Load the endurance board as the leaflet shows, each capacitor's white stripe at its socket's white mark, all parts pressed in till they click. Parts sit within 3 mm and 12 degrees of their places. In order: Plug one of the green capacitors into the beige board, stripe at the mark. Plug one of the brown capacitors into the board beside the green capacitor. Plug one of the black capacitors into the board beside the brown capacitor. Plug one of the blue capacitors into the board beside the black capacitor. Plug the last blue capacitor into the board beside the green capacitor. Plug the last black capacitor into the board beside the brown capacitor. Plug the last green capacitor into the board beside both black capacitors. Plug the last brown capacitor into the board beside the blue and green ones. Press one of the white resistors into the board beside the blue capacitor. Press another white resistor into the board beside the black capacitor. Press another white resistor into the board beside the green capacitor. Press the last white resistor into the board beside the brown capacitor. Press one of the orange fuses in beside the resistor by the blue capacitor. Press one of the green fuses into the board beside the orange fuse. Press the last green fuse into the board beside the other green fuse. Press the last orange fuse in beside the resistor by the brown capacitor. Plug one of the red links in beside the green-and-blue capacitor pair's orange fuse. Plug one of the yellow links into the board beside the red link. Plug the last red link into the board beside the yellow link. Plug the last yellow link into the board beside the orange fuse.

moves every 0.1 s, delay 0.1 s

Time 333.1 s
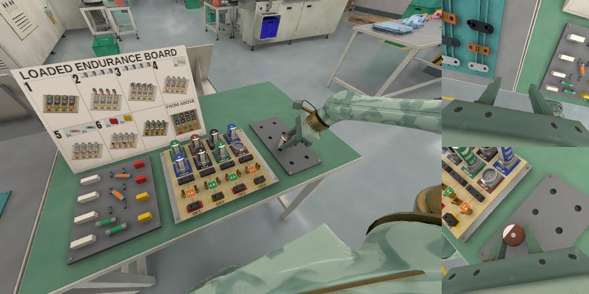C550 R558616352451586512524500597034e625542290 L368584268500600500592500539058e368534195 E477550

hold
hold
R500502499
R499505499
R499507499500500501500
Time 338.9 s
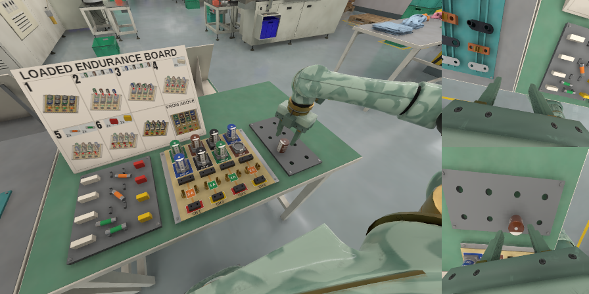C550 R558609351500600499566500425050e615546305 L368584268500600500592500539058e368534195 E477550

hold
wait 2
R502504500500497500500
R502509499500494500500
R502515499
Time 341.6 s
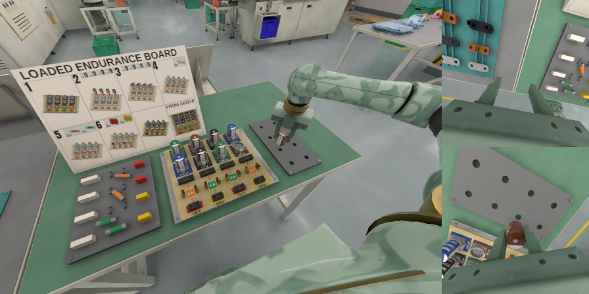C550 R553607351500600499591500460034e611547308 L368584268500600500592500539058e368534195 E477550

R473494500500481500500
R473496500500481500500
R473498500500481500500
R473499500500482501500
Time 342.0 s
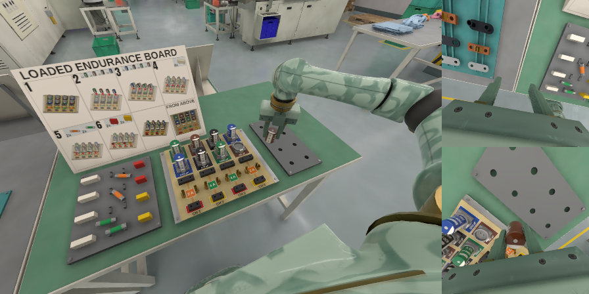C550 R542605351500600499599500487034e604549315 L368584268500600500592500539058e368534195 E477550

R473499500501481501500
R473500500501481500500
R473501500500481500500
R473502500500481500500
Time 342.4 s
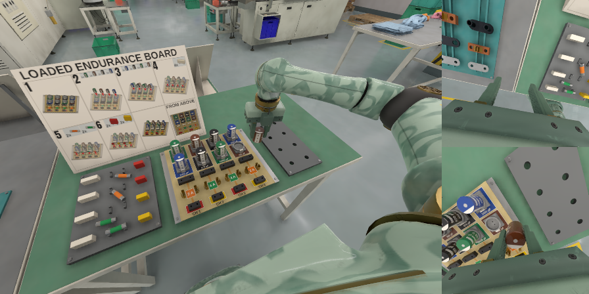C550 R530605351500600500599500515034e595552320 L368584268500600500592500539058e368534195 E477550

R475504500500481501500
R478506500500481500500
R483506500500481500500
R489506500501481500500
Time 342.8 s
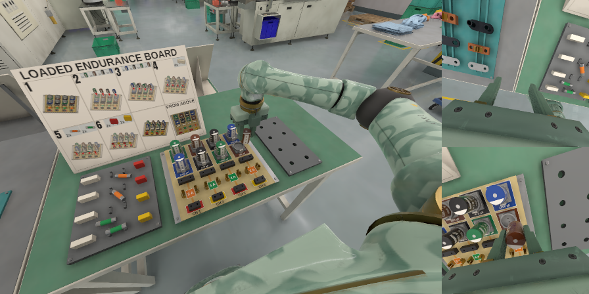C550 R519607351500600499590501543034e586555323 L368584268500600500592500539058e368534195 E477550

R495506500501481501500
R498506499500482501500
R500504499500489500500
R500503500500495500500
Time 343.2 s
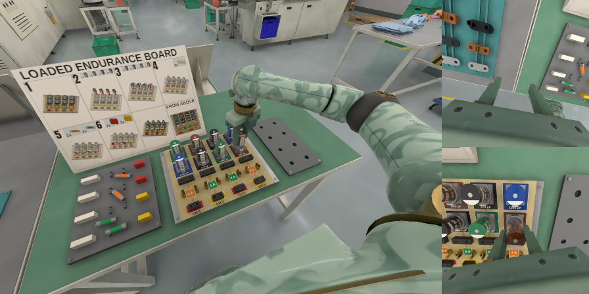C550 R517610351499600499576501565034e585557323 L368584268500600500592500539058e368534195 E477550

R500502500
hold
hold
hold
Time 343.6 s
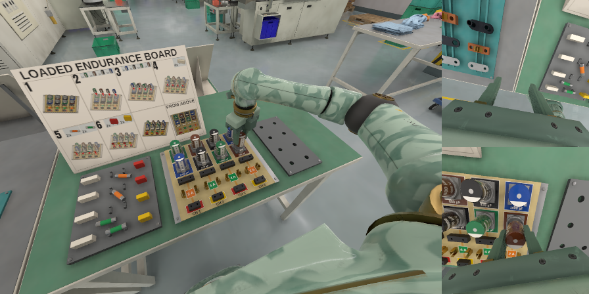C550 R517611351499600499574501567034e585558323 L368584268500600500592500539058e368534195 E477550

hold
R499503500500500499500
R499506500
R499506500
R500505499
R500506499
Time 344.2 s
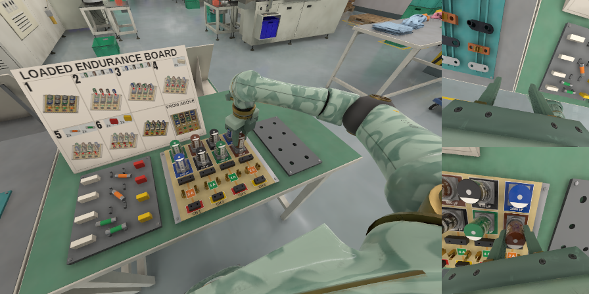C550 R517613351500600499575501567034e584559323 L368584268500600500592500539058e368534195 E477550

R500507499
R500507500
R500508500
R500510500
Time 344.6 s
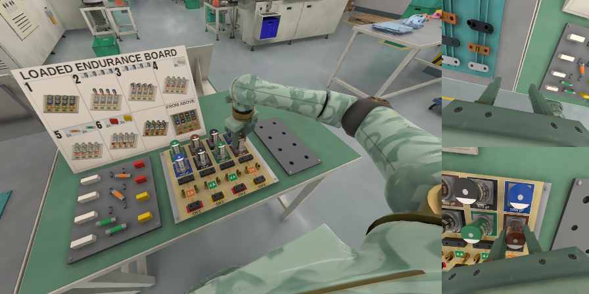C549 R517615352500600500574500567034e584560323 L368584268500600501592500539058e368534195 E477550

R500511499500500500500
R500510499
R501508499
R501504499
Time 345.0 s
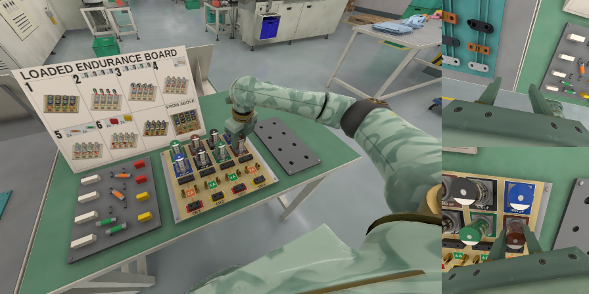C549 R517616352499600500574500567034e584561323 L368584268500600501592500539058e368534196 E477550

R501500499
R500498499
R500497499
hold
hold
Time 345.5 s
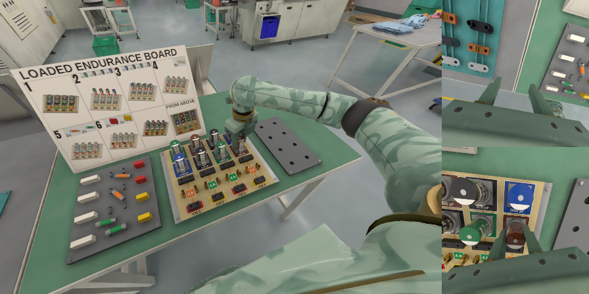C550 R517616351500600500574500567034e584560322 L368584268500600500592500539058e368534195 E477550

hold
R500497499500500500515
hold
hold
hold
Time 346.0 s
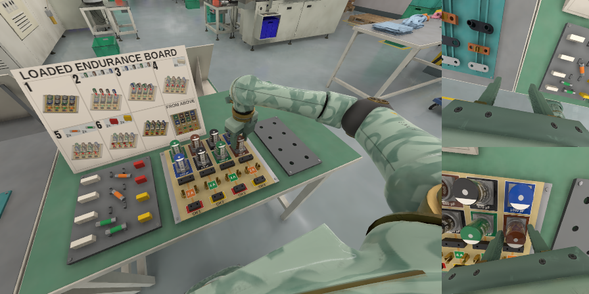C550 R517615351499600500574500567049e584560323 L368584268500600501592500539058e368534195 E477550

R501498500500502500500
R501492500500506500500
R502483498500508500500
R503474497500509500500
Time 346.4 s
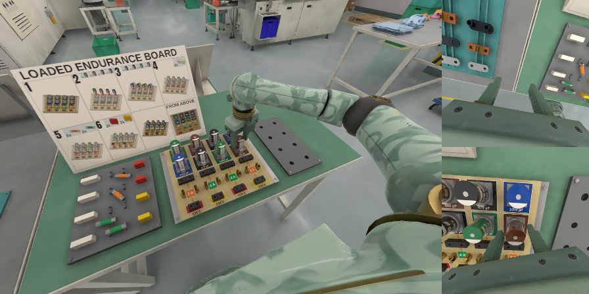C550 R517611351499600500579500561049e585558323 L368584268500600500592500539058e368534195 E477550

R507469493500510500500
R513468486500510500500
R522475479500509500500
R530487472499509499500
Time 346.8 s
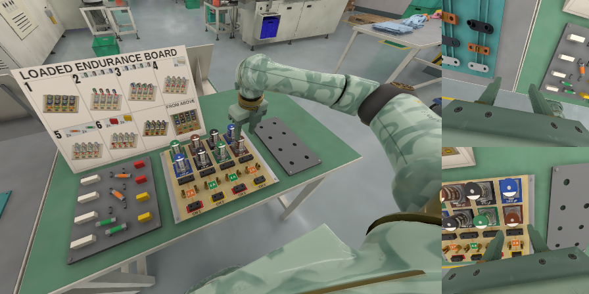C550 R523599346499600501587500550049e592550322 L368584268500600500592500539058e368534195 E477550

R529500472499509499500
R520508480499508500500
R511509489499506500500
R504505495
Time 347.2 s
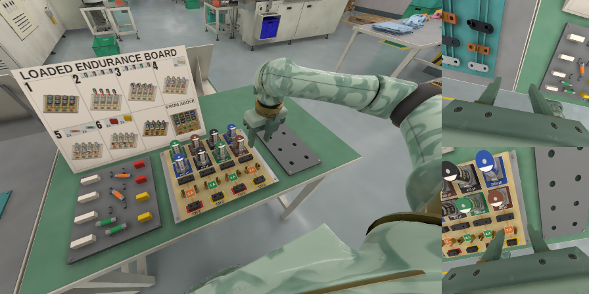C550 R531601338500600500592500539049e602548316 L368584268500600500592500539058e368534195 E477550

hold
hold
hold
B499497500
B498490500
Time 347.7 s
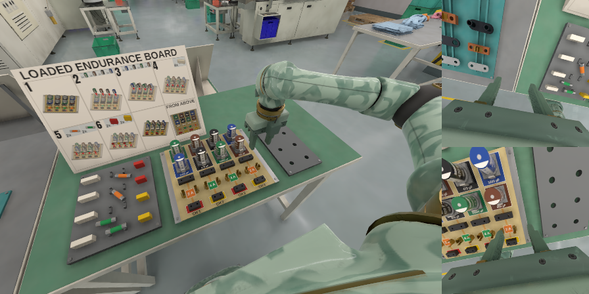C550 R532601337500600500592500539049e602548316 L368585268500600500592500539058e369534195 E477550

B496480500
B494470500
R503500500 B493461500
B492455500
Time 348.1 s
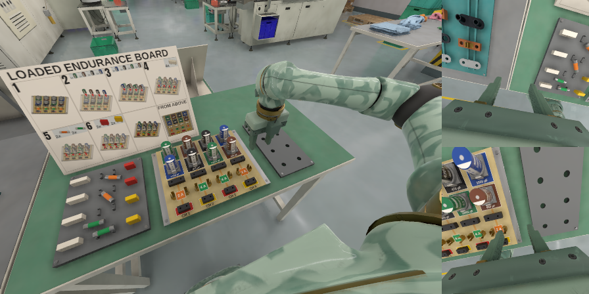C550 R532601337500600500592500539049e602548316 L368584268500600501592500539058e368534195 E477550

B491452500
B491451500
B491453501
B492459501
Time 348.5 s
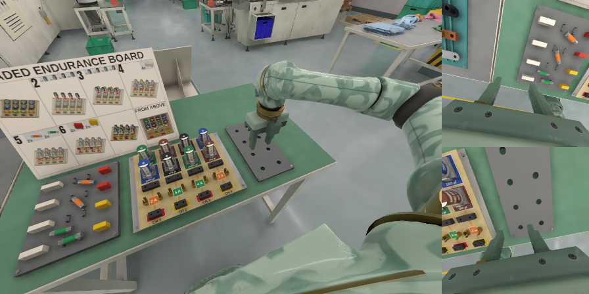C550 R532601337500600500592500539049e602548316 L368584268500600500592500539058e368534195 E477550

B493467500
B495475500
B498486500
hold
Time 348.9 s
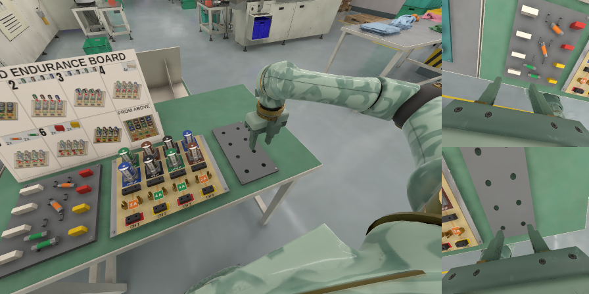C550 R531601337500600500592501539049e601548316 L368584268500600500592500539058e367534195 E477550

hold
hold
hold
hold
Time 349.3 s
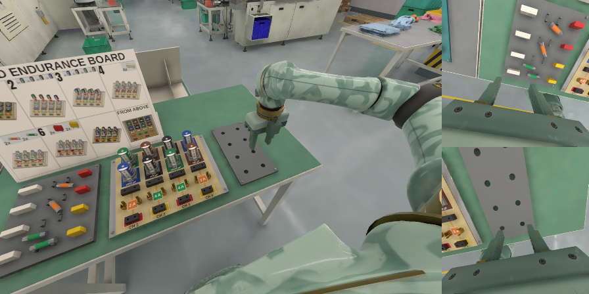C550 R532601337500600500592500539049e602548316 L368584268500600500592500539058e368534195 E477550

hold
hold
hold
hold
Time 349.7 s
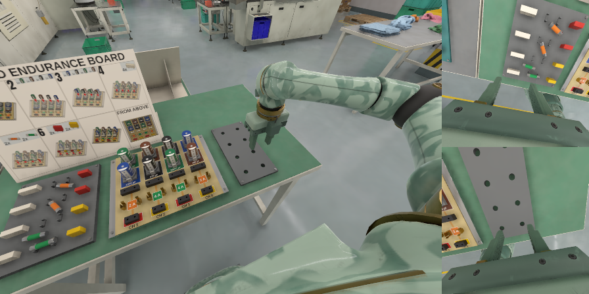C550 R532601337500600500592500539049e602548316 L368584268500600500592500539058e368534195 E477550

E502500
E518500
E547500
E581500
E607501
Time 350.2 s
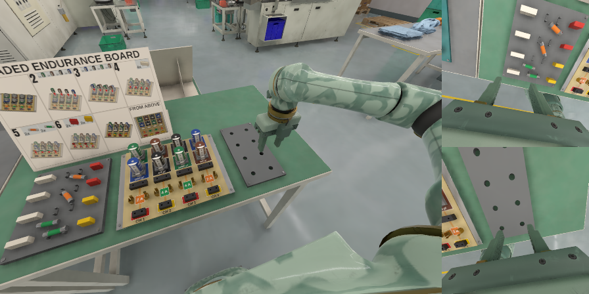C550 R548601331500600500597500524049e614548299 L375584288500600500597500525058e364534216 E486550

E618501
E609501
E583500
hold
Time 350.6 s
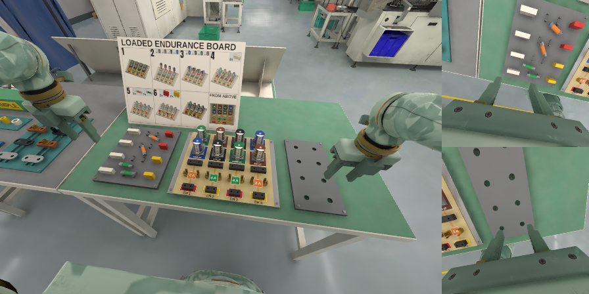C550 R588601299500600500598500478049e633548241 L415584338500600500598500478058e372534279 E513550

hold
hold
hold
hold
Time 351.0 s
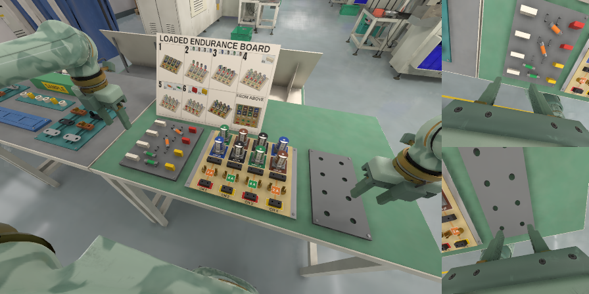C550 R593601293500600500596500471049e633548231 L423584345500600500596500471058e377534289 E517550

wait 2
L501500505
L503500511
L505504518
L505511521
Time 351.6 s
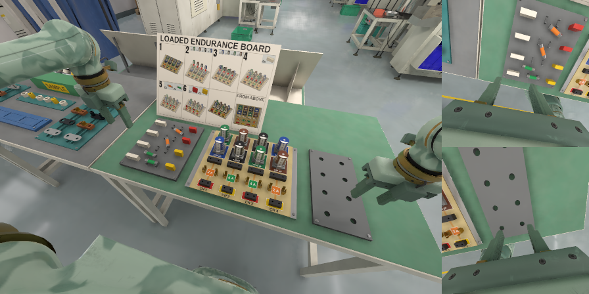C550 R593601293500600500596500471049e633548231 L424585348500600500596500471058e379534292 E517550

L504526518
L503541513501501500500
L501549507
L500547503
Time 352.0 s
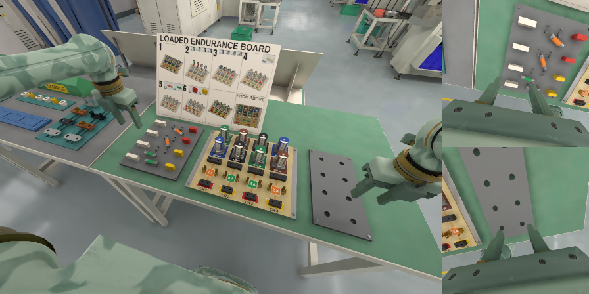C550 R593601292500600500596500471049e633548231 L426598355500600500596500470058e383538297 E517550

L499535500
L500522499
L500511499
L500505499
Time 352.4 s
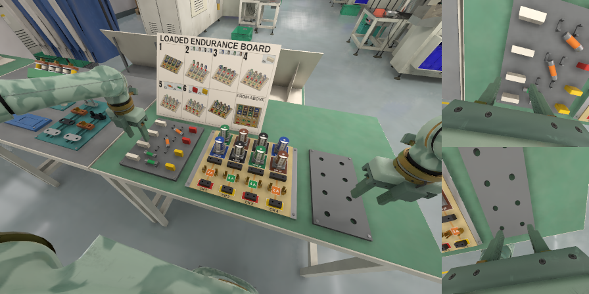C550 R593601292500600500596500471049e633548231 L426611355500600500596500470058e384541298 E517550

L500502500
L500501500
hold
hold
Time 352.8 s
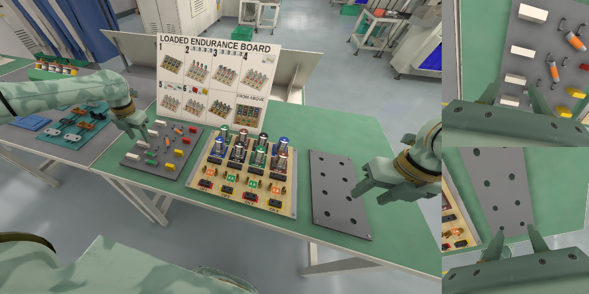C550 R593601292500600500596500471049e633548231 L426612356501600501596500470058e384541298 E517550

hold
hold
hold
L500499499
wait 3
L500504499
L500508499
L500511499
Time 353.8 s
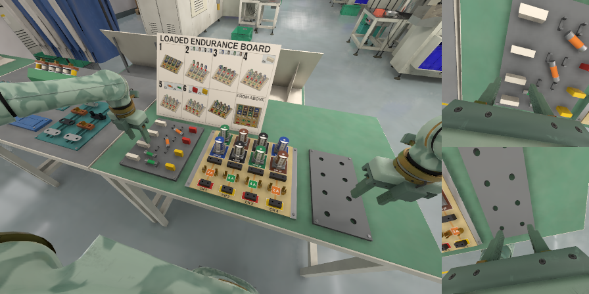C550 R593601293500600500596500471049e633548231 L426613355501600501596500470058e384542298 E517550

L500513500
L500513500
L500511500
L500507499
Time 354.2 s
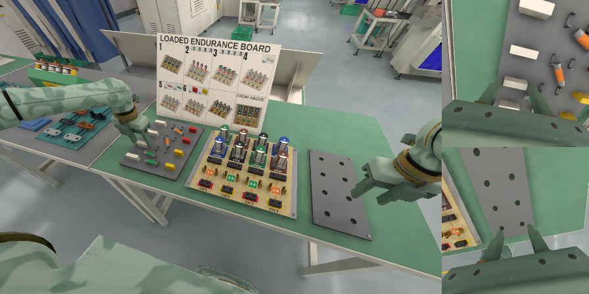C550 R593601292500600500596500471049e633548231 L426619355501600500596500470058e384543299 E517550

hold
hold
L500500500501500500460
L500500500501500500460
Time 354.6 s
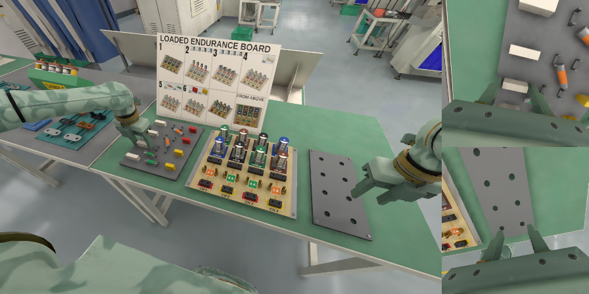C550 R593601293500600500596500471049e633548231 L426620355501600501596500470058e384544299 E517550

L500500499500500500460
hold
L500499500
L500499500500500500490
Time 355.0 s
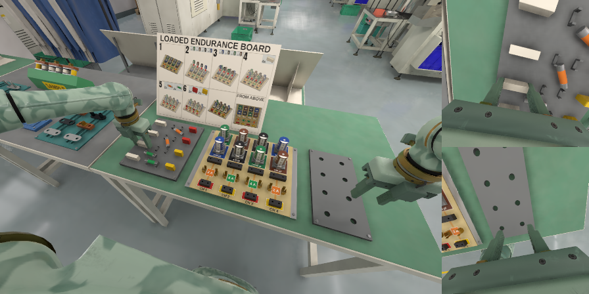C550 R593601292500600500596500471049e633548231 L426620355501600501596500470047e384544299 E517550

L500498500500500500490
L500495499500500500490
L500490499
L502483499
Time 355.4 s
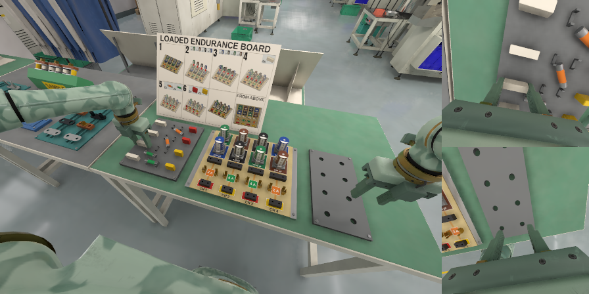C550 R593601292500600500596500471049e633548231 L426618355501600501596500470047e384543298 E517550

L506477499
L521477494e503490504
L536480490
L547486488
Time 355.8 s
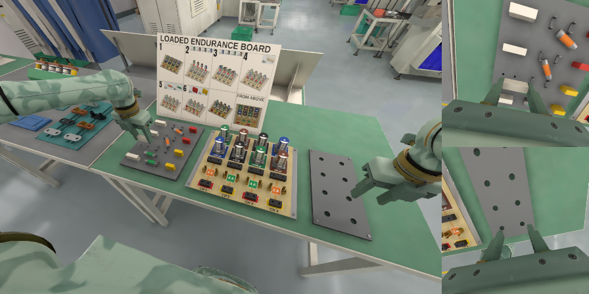C550 R593601293500600500596500471049e633548231 L435609353501600501596500470047e386540300 E517550

L551492486
L553496486
L553498485
L554499485
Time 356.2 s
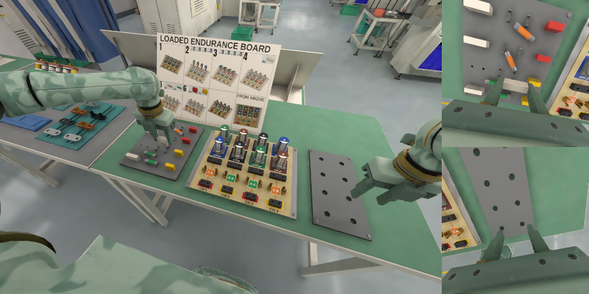C550 R593601293500600500596500471049e633548231 L457607347500600501596500470047e395539309 E517550

L554500485e535496523
L554500485
L553500486
L552501486
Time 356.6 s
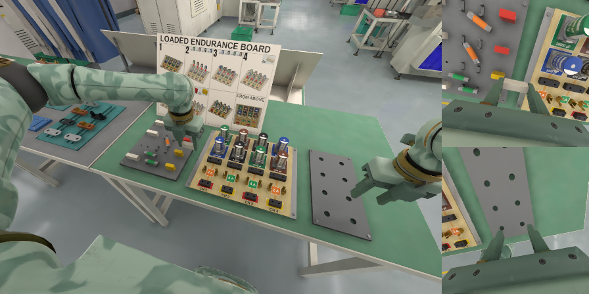C550 R593601293500600500596500471049e633548231 L480607341500600501596501470047e412538319 E517550

L549502486500501499500
L536503490
L521504494
L508504497
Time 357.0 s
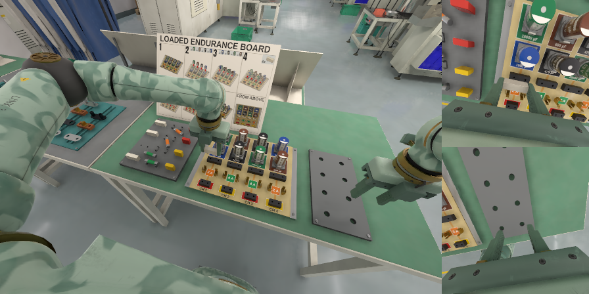C550 R593601293500600500596500471049e633548231 L495609336500600500595500470047e425539323 E517550

L502503499
L500502500
hold
L500500499
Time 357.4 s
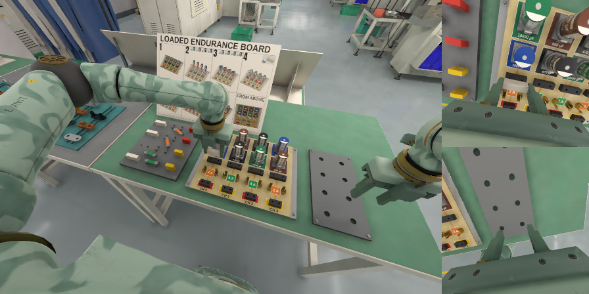C550 R593601293500600500596500471049e633548231 L496610336501600501595500470047e426539323 E517550

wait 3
L500504498
L500508496499499500500
L500507497
L500503499
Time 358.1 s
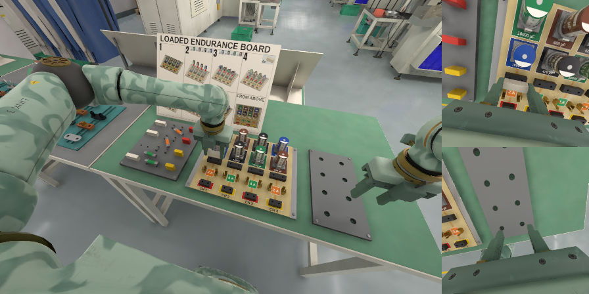C550 R593601293500600500596500471049e633548231 L496612335500600500596499471047e426541323 E517550

L500503499
L499505499
L499506500
L500507500
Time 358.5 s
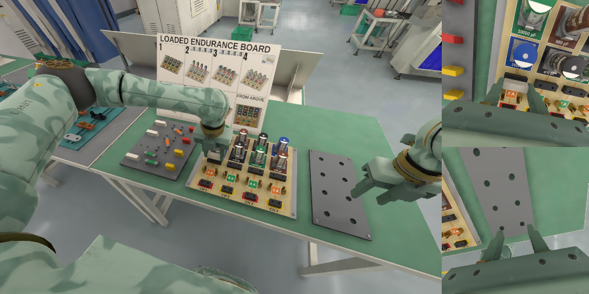C550 R593601293500600500596500471049e633548231 L496614335501600500596499470047e426542323 E517550

L500508499
L499510499
L499511499
L499513499
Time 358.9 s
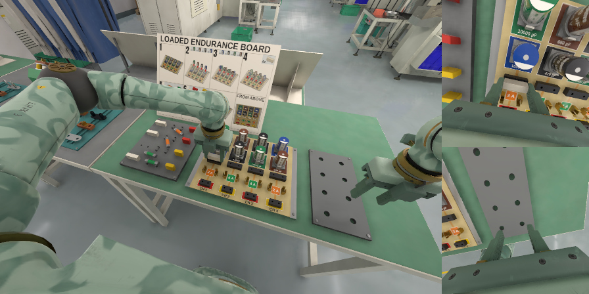C550 R593601293500600500596500471049e633549231 L496616336501600500596499470047e426543324 E517550

hold
hold
L499505499
L499501499
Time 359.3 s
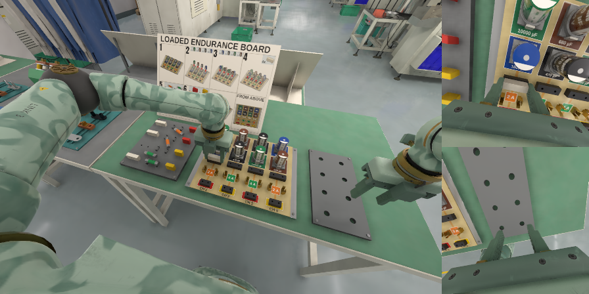C550 R593601293500600500596500471049e633549232 L496617336501600500596499470047e427544324 E517550

L499499499
hold
L499498499
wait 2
L499498499500500500511
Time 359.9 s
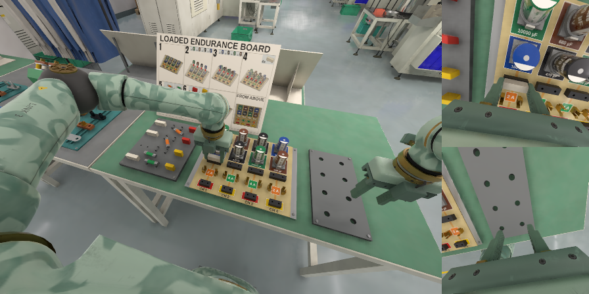C550 R593601293500600500596500471049e633548231 L496617335501600500596499470047e426543323 E517550

hold
hold
hold
L500497500
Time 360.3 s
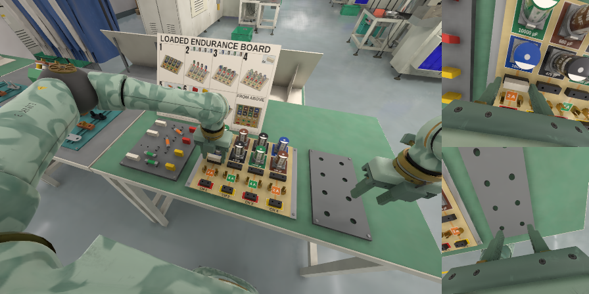C550 R593601293500600500596500471049e633548231 L496616335501600500596499470058e426543323 E517550

L500492500
L498485501
L495478502
L485478508
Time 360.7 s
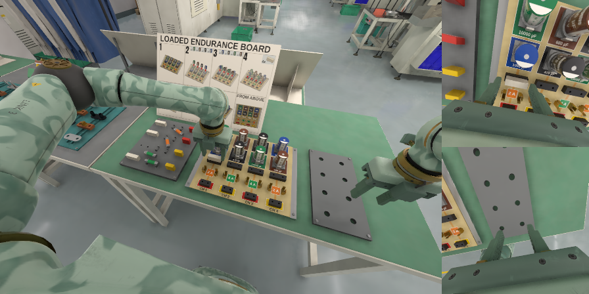C550 R593601293500600500596500471049e633548231 L495611335501600500596499470058e425540323 E517550

L470482516
L459488521
L455493524
L454497524
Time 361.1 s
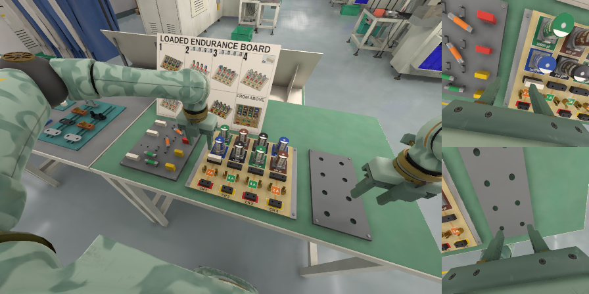C550 R593601293500600500596500471049e633548231 L480605344501600500595499470058e412537319 E517550

L453499524
L453499524
L454499525
L454500525
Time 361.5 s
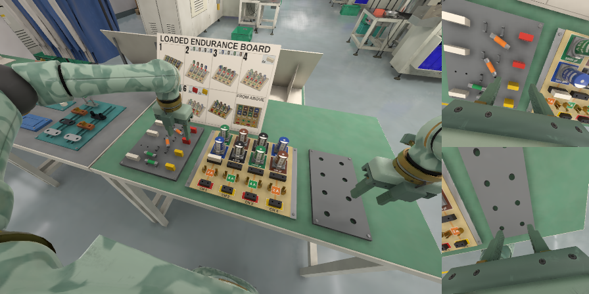C550 R593601293500600500596500471049e633548231 L460604355501600500595499470058e401538313 E517550

L454501524
L453502524
L453504524
L459508522
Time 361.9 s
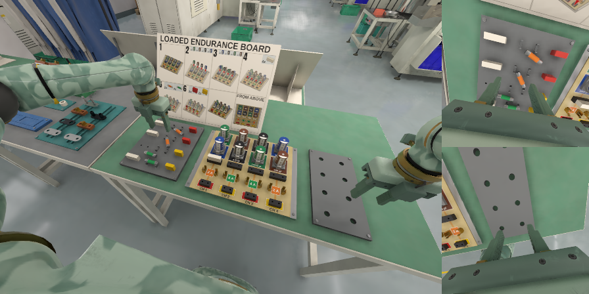C550 R593601293500600500596500471049e633548231 L440606366501600500595499470058e395540309 E517550

L468514517
L479516511
L491515505
L499510501
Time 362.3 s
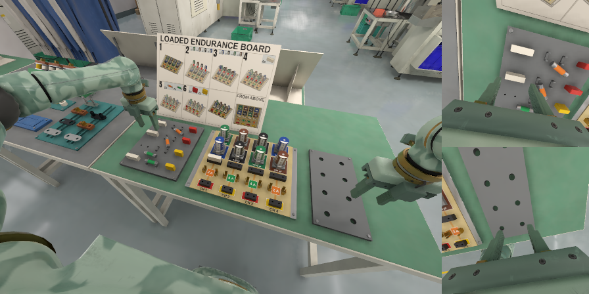C550 R593601293500600500596500471049e633548231 L431612371501600500596499470058e395543309 E517550

L501506499
L501503499501500500500
hold
L500500500
